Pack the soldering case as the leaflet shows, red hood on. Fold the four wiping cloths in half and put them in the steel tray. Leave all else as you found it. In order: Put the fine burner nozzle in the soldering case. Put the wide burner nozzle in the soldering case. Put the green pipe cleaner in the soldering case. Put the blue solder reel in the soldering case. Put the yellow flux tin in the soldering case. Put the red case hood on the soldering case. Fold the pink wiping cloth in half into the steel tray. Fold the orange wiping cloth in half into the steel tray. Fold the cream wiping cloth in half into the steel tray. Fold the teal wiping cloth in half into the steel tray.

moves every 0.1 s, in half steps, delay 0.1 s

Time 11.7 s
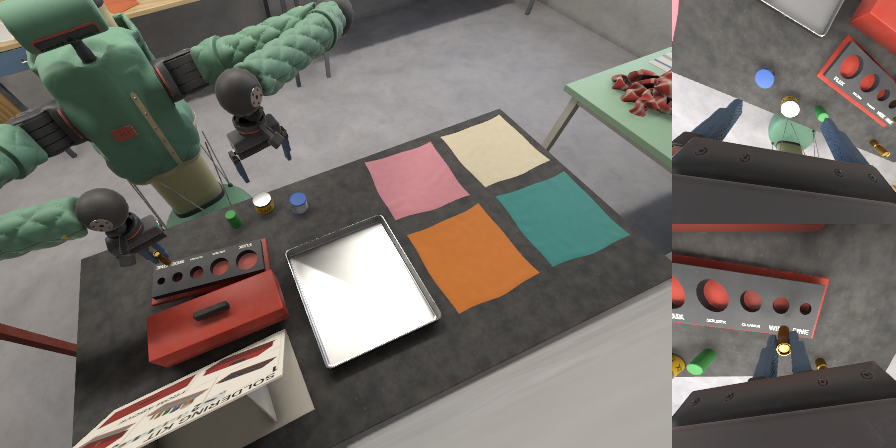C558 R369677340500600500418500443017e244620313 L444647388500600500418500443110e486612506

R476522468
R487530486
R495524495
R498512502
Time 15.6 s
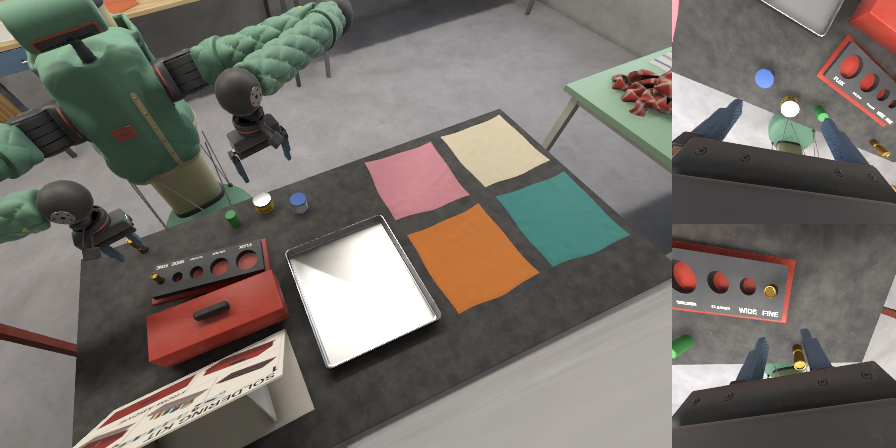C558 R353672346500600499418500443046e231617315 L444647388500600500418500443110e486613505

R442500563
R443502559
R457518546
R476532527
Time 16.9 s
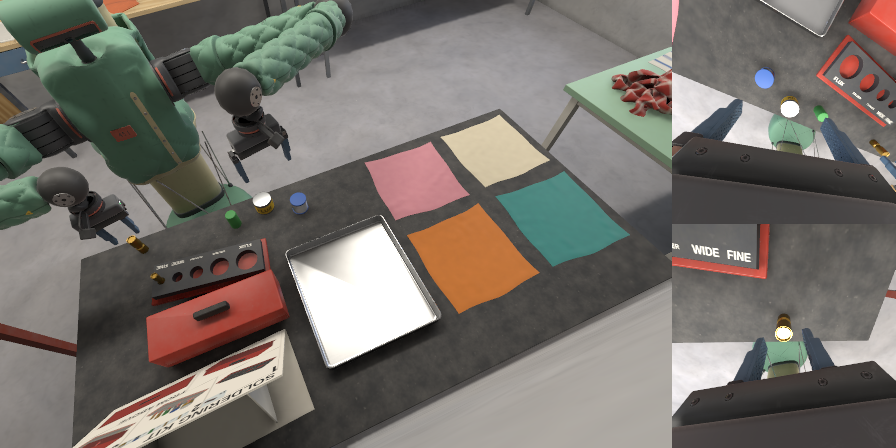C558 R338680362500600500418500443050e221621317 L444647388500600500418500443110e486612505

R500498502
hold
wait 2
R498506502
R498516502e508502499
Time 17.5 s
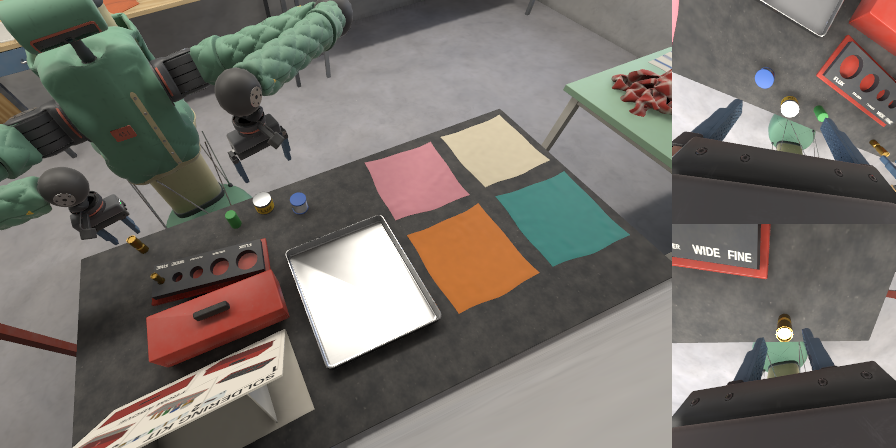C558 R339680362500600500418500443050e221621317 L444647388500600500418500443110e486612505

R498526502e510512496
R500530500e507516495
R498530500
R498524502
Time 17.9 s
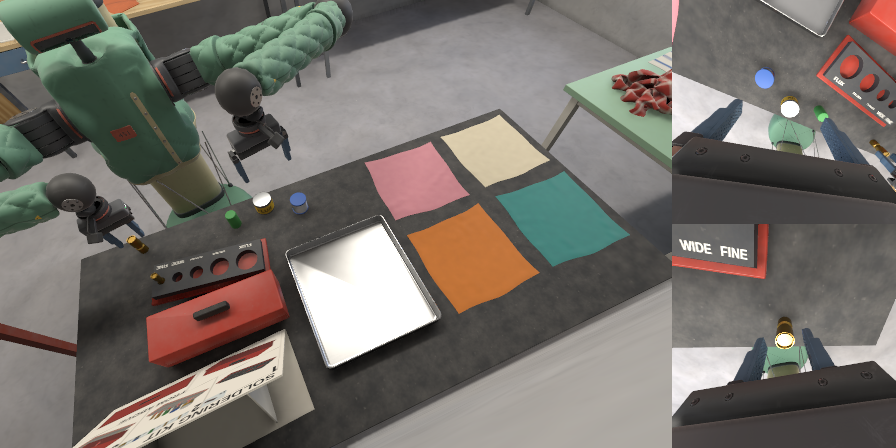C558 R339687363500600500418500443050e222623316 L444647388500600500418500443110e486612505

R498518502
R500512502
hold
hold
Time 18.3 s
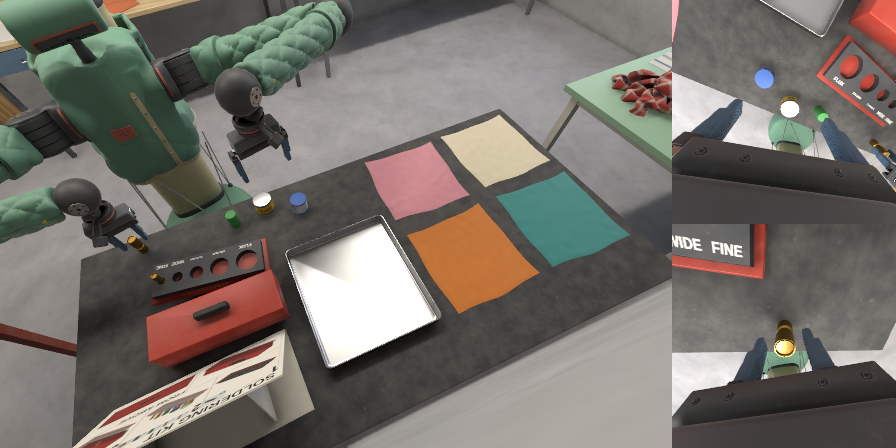C558 R339690363500600500418500443050e222625316 L444647388500600500418500443110e486612505

R498498500
R498498500500500500496
hold
hold
R498498502498500500496
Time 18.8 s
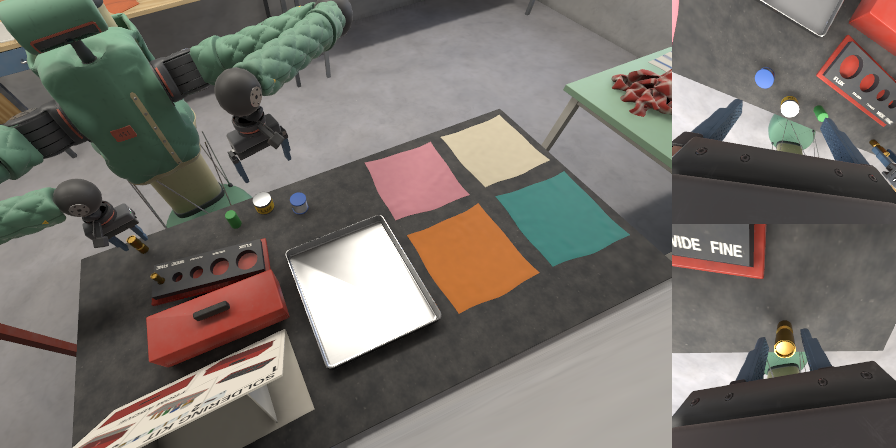C558 R339690363500600500418500443046e222625316 L444647388500600500418500443110e486612505

hold
R498498502500500500496
hold
R498498500500500500496
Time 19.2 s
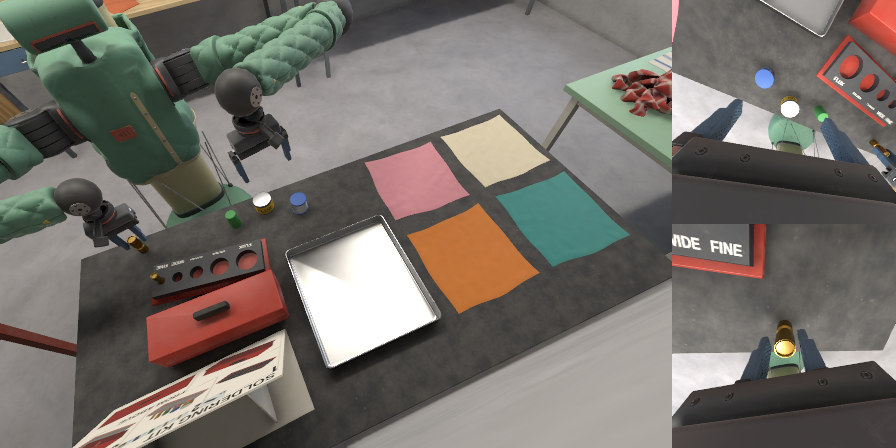C558 R339690363500600500418500443038e223625316 L444647388500600500418500443110e486612505

hold
R500496500500500500496
hold
R498498502500500500496
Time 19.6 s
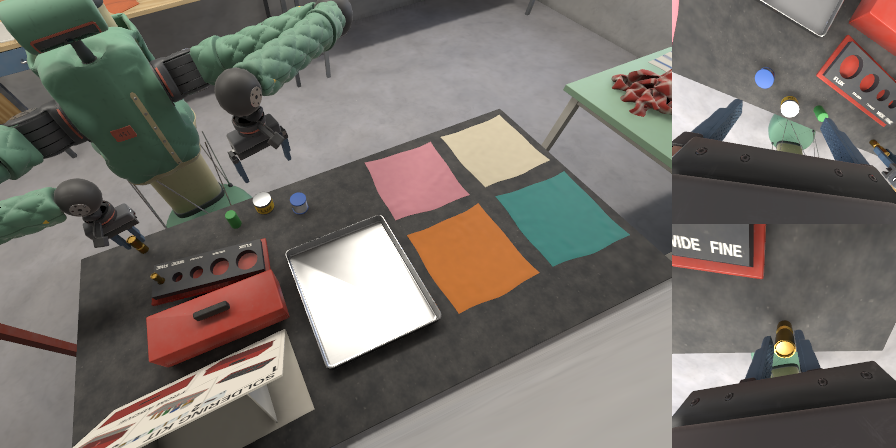C558 R339690363500600500418500443030e223625316 L444647388500600500418500443110e486612505

hold
R498498502500500500496
hold
R500498500500500498496
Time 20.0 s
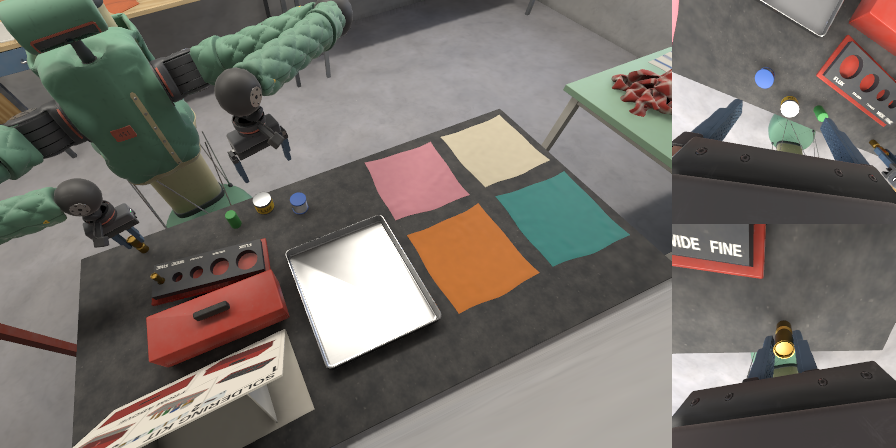C558 R339690363500600500418500443026e223625315 L444647388500600500418500443110e486612505

hold
hold
R498488502
R498476502
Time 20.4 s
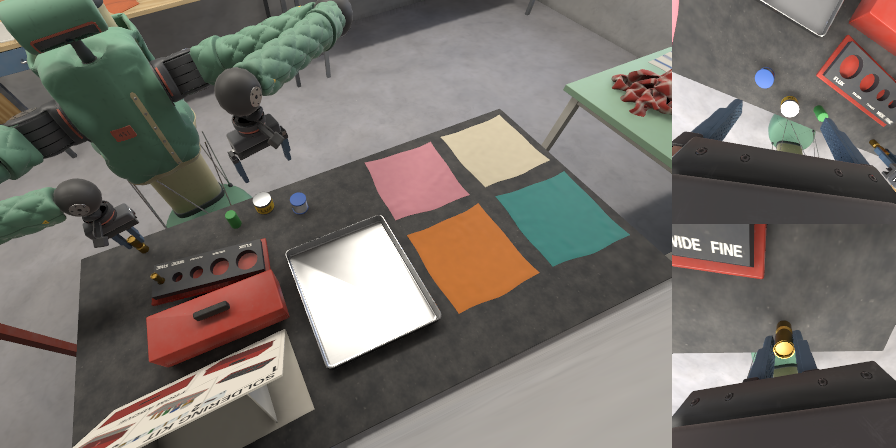C558 R339690363500600500418500443026e222625316 L444647388500600500418500443110e486612505

R498460502
R500450500
R507438495
R518434487e517470503
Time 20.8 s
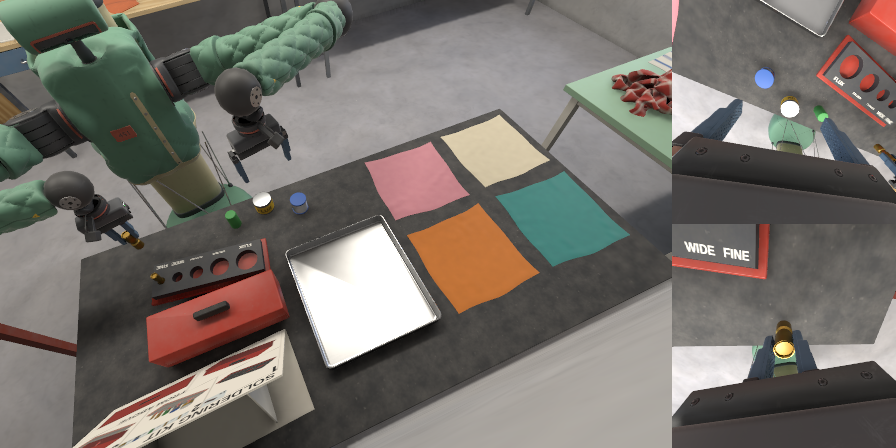C558 R339680362501600500418500443026e222621317 L444647388500600500418500443110e486612505

R534452476
R551472465
R560492459
R561496457
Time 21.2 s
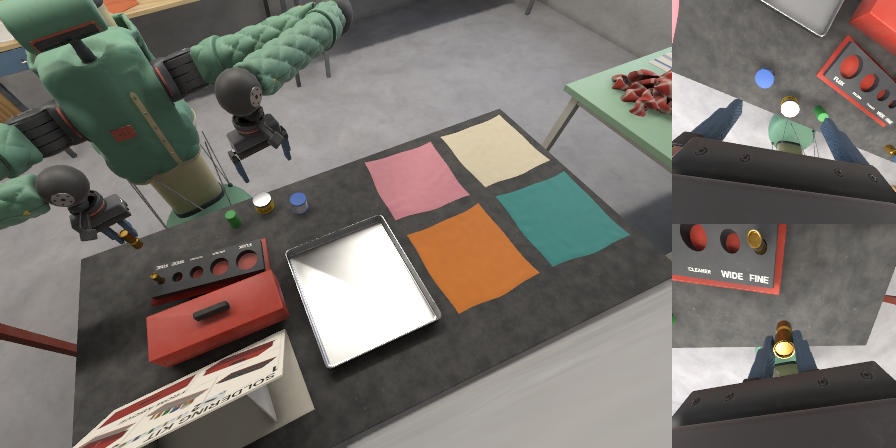C558 R347674357500600500418500443026e227618316 L444647388500600500418500443110e486612505

R561498457e557500490
R560496459e557498492
R562496459e557500492
R559496457e555504492
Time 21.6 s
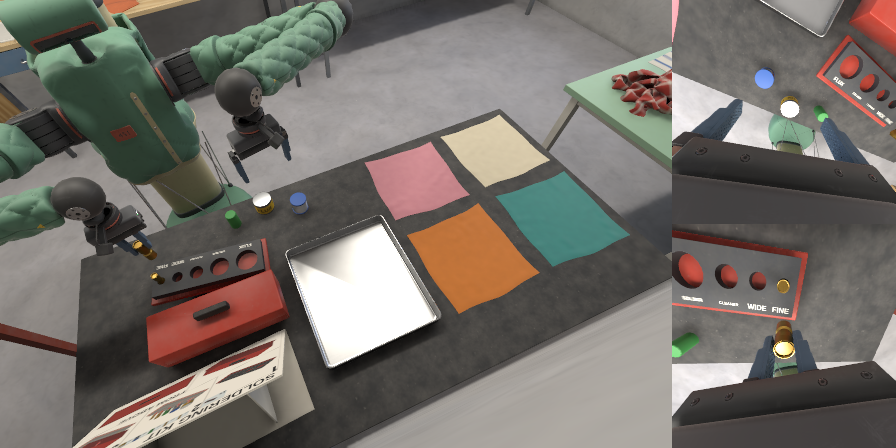C558 R362674346500600500418500443026e240617314 L444647388500600500418500443110e486612505

R561498457e560504494
R558500459500500500500
R543512468
R527524479
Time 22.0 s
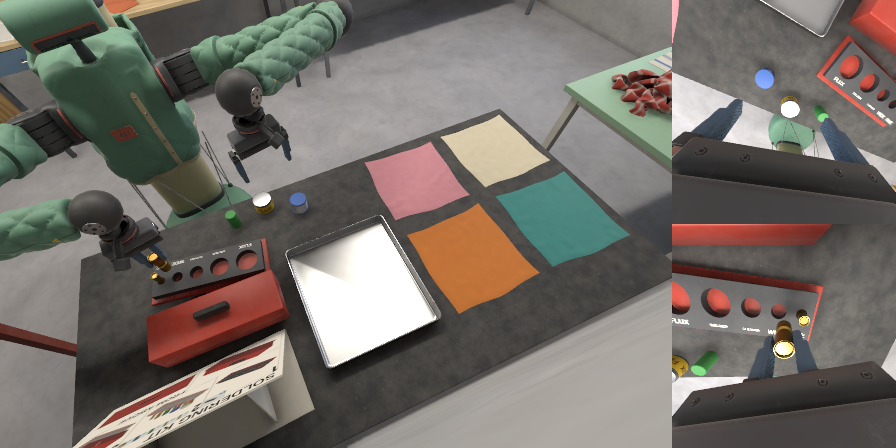C558 R374675338500600500418500443026e250617313 L444647388500600500418500443110e486612505

R509528492
R500522498
R498510500
R498502500
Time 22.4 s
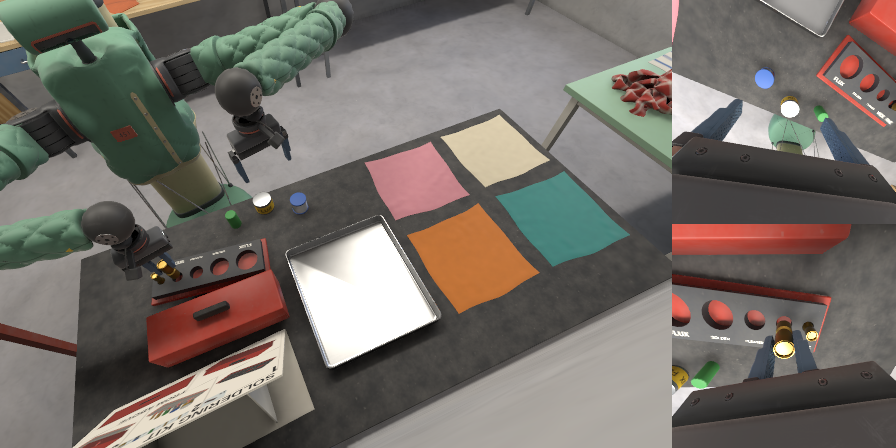C558 R375681337500600500418500443026e251620312 L444647388500600500418500443110e486612506

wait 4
R496496501
hold
R496496501
hold
hold
R498500500
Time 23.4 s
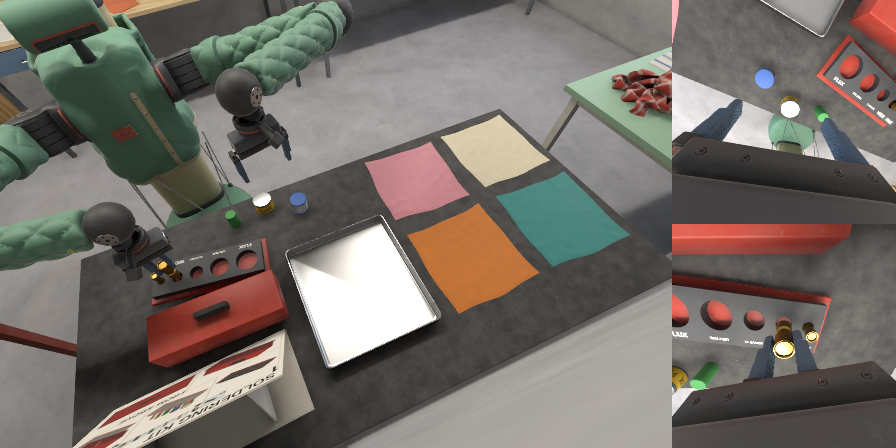C558 R375681337500600500418500443026e251620312 L444647388500600500418500443110e486612506

R498504498
R498510498
R498512500
R498514502
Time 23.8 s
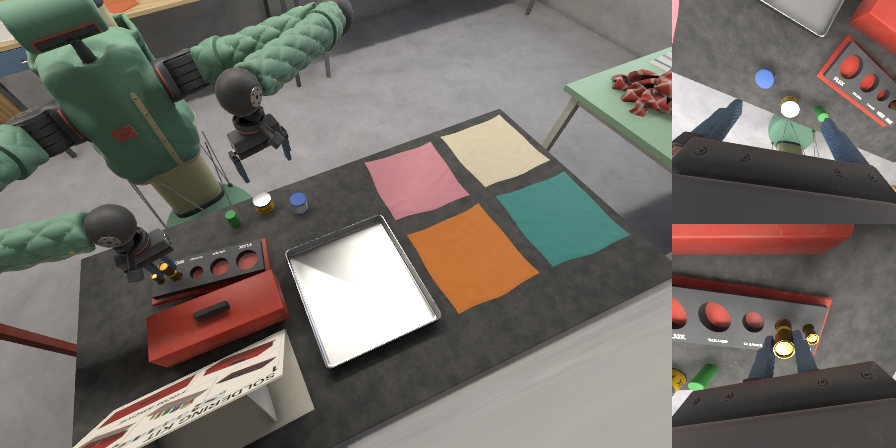C558 R375682336500600500418500443026e251621312 L444647388500600500418500443110e486612506

R498514500
R496514501
R496514501
R498510500
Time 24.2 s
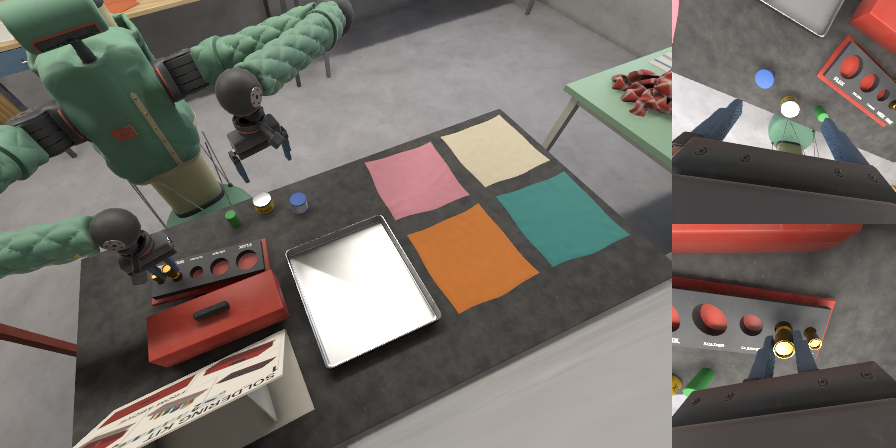C558 R375686336500600500418500443026e251623311 L444647388500600500418500443110e486612506

R498506500e508504499
hold
hold
hold
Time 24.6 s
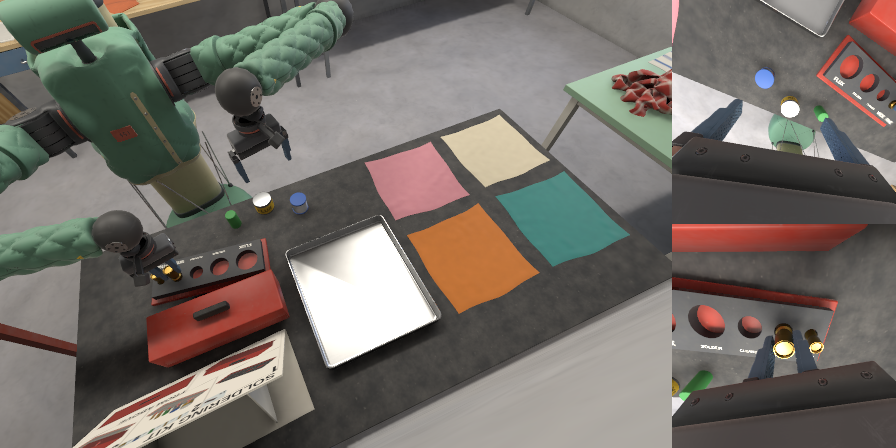C558 R375687336500600500418500443026e251623312 L444647388500600500418500443110e486612506

R498498500500500500510
R498498500500500500508
hold
hold
hold
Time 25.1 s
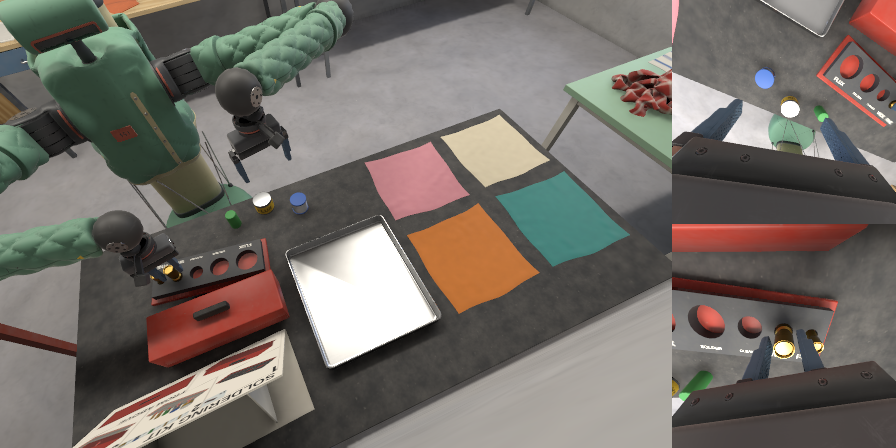C558 R375688336500600500418500443036e251623312 L444647388500600500418500443110e486612506

hold
hold
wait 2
R496486501 L490502500500500500497
R496474503 L482508499500500500492
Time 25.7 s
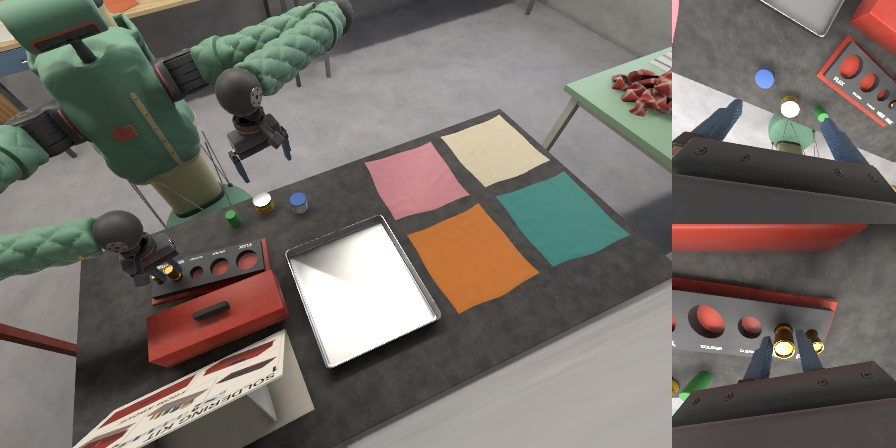C558 R375688336500600500418500443034e251623312 L444647388500600500418500443110e486612506

R498458502 L471514497
R498446498 L463518496500500500492
R490434492 L454526494
R481428483500500500514e485474507 L446532493500500500492
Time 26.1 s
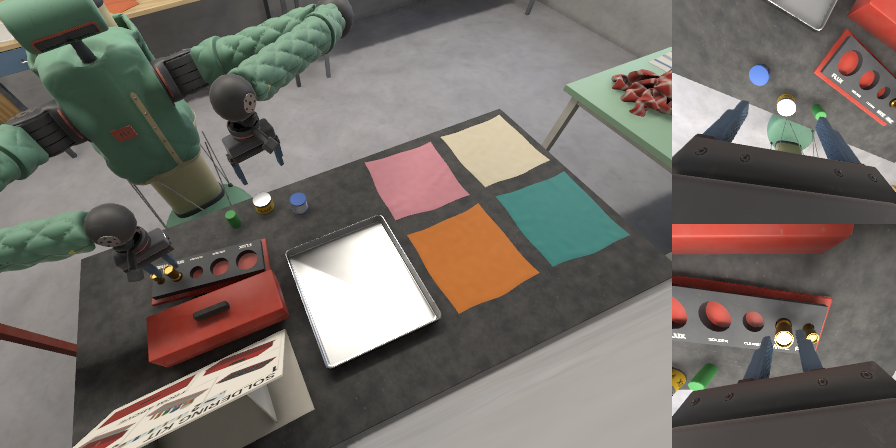C558 R375679336500600500418500443034e250619312 L438651388500600500418500443094e486613502

R466436467 L442534492
R453452453500500500526 L442534492500500500492
R446470445 L444534492e495502460
R443474441500500500514 L442534492500500500492
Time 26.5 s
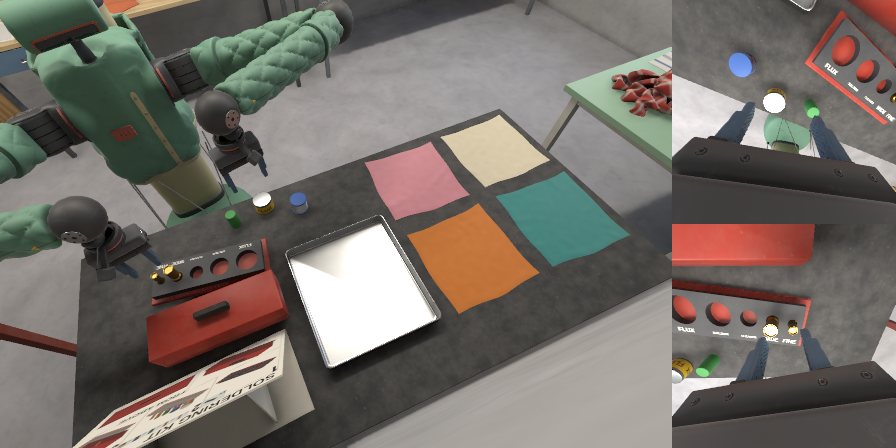C558 R369668330500600500418500443057e244616314 L429658386500600500418500443078e486614498

R443476441e450508505 L444532494
R443476441500500500511e450506507 L442534494500500500492
R441476441e452508506 L444536494
R444478445498500500508e459508507 L446536493500500500495
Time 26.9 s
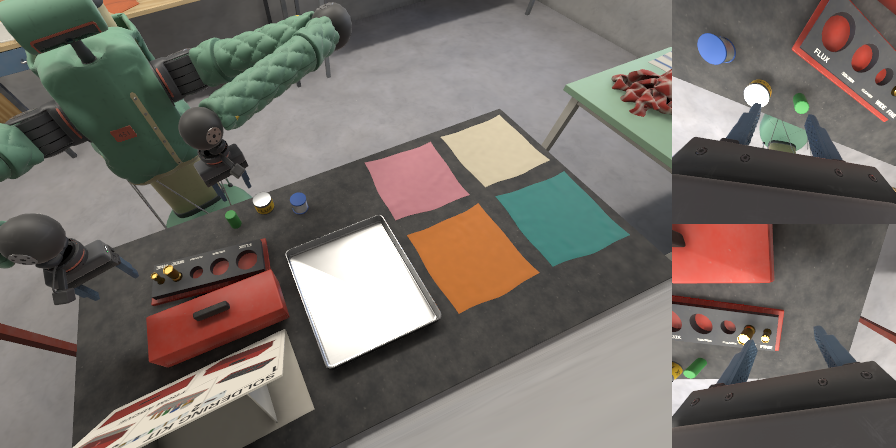C558 R358663318500600500418500443082e231617315 L417665384500600500418500443062e485613490

R451478450 L452542494
R460484460500500500504 L463546496
R470486471 L477546498
R480488479 L488542500
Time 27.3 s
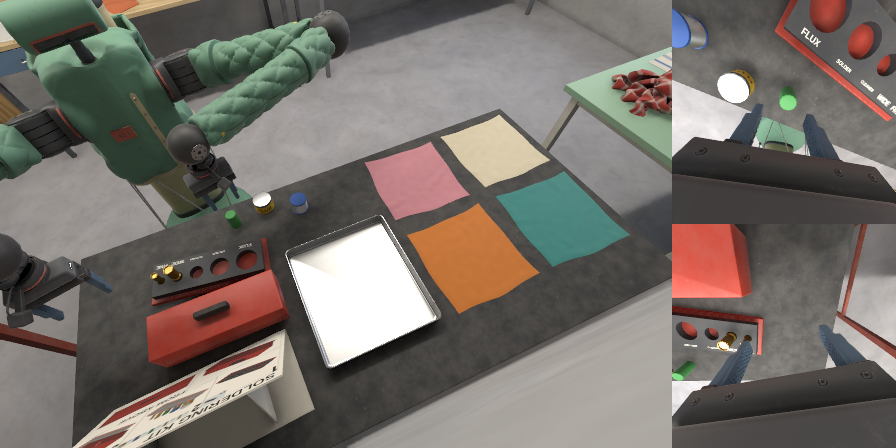C558 R346660306500600500418501443094e221619318 L407676383500600501418501443057e484616482

R490492490 L496534501
L498524502
L500512502
hold
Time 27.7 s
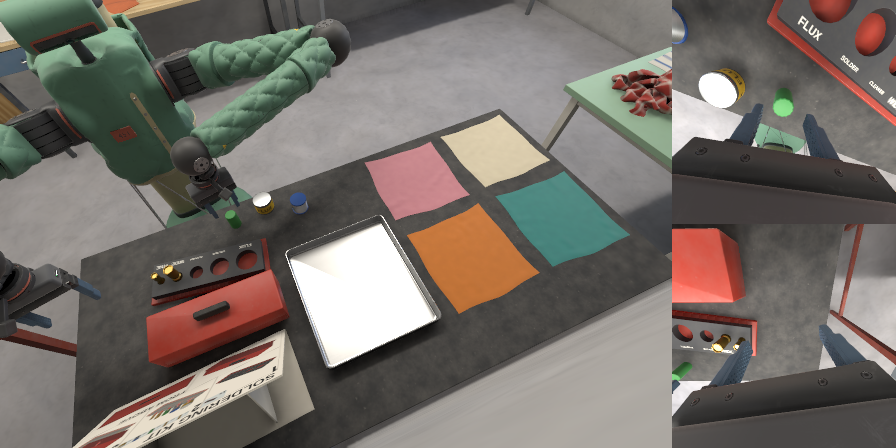C558 R344659304500600500418501443094e219619318 L406682382500600501418500443057e484619480

hold
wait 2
R501496504
R503496506 L501494504
hold
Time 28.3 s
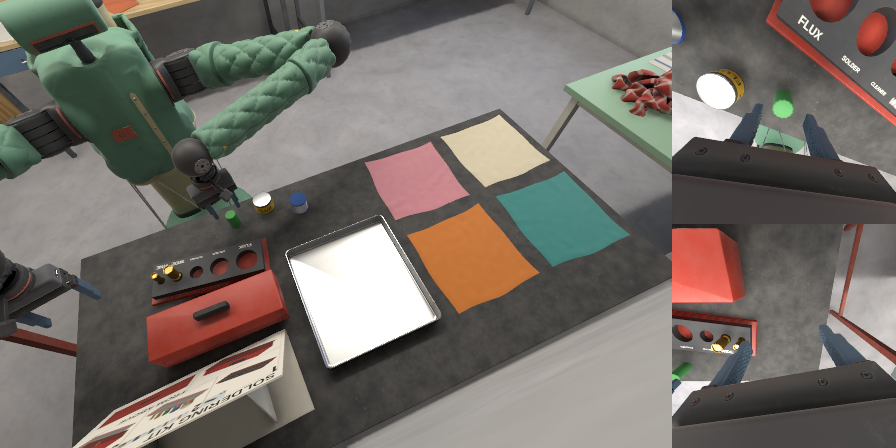C558 R344659304500600500418500443094e219619318 L406683382500600501418500443057e484619480

R503496504 L501496504
hold
hold
L500506502
L500514502e501506494
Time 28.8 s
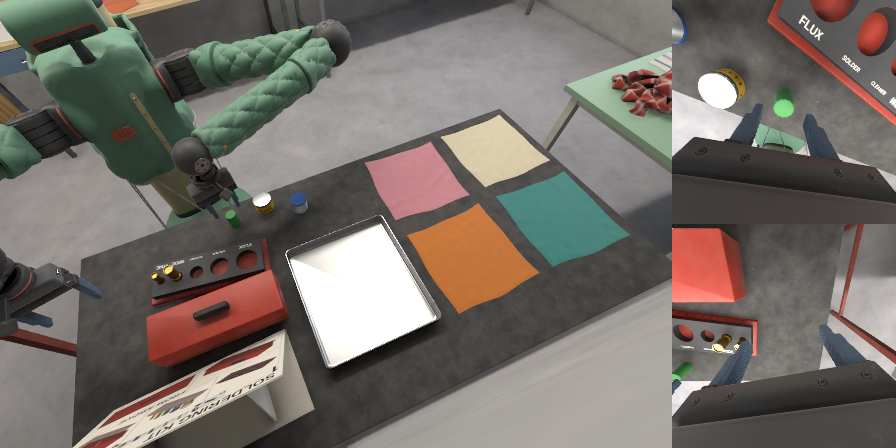C558 R345659304500600500418500443094e220619318 L406683383500600500418500443057e484619481

L501526504
L498532502
L498534502
L498530502
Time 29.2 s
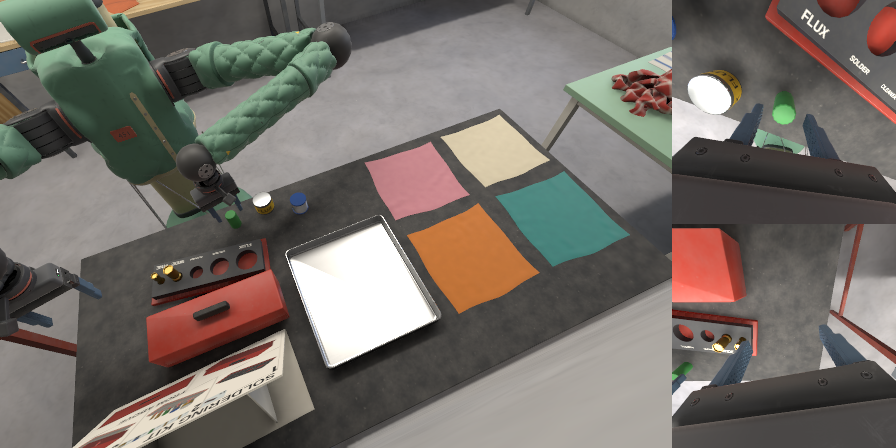C558 R345659304500600500418500443094e220619318 L406689383500600501418500443057e485622480

L501520504
L500512502
L500506502
hold
